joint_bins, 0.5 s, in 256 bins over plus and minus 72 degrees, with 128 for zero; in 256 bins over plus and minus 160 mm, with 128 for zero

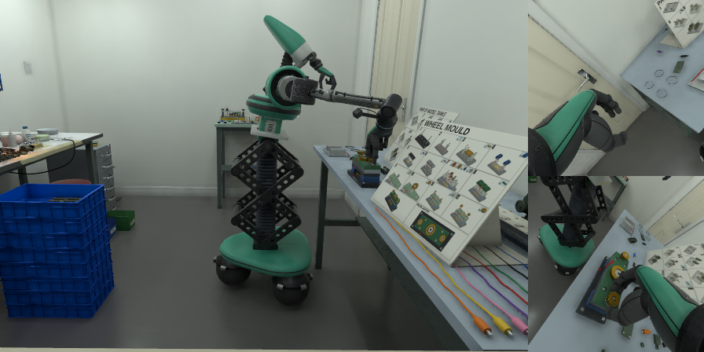R joints 82 89 -81 54 127 -103 -120, 335 -614 903, 1 1 -100, 6 100 1, 32, tips 15 23 125, 24 70 126, 6 70 125, -10 40 66, -21 39 60. L joints 131 106 -79 132 103 -90 15, 335 347 1124, 1 0 -100, -96 26 -1, 36, tips 15 -21 124, 24 -72 125, 6 -73 126, -10 -40 66, -21 -39 60. Torso joints 221. Base. Camera -77 -1841 1164, 2 97 -26, 100 -1 2

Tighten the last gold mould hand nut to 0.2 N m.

127 131 128 132 131 133 134 19 128 136 127 128 121 128 128 122 127 128 128 128 128 128 128 128 128 128 128 128 128 128 95 128 128 128 128 128 128 128 128 128 128 128 128 128 128 128 128 128 128 128
